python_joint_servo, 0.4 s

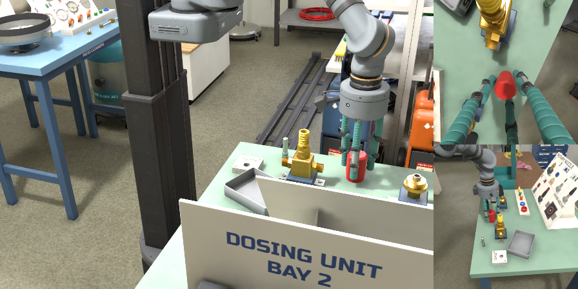R joints 34 -2 69 59 -16 60 -107, 602 -346 34, 0 0 -100, -85 52 0, 50. Torso joints 853. Camera 694 -1343 654, -35 80 -50, 93 37 -5
arm.servo_j([0.590, -0.030, 1.212, 1.033, -0.282, 1.045, -1.860])
arm.gripper.move(0.050)
torso.move(0.853)

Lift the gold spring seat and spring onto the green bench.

arm.servo_j([0.590, -0.030, 1.203, 1.038, -0.284, 1.050, -1.862])
arm.gripper.move(0.056)
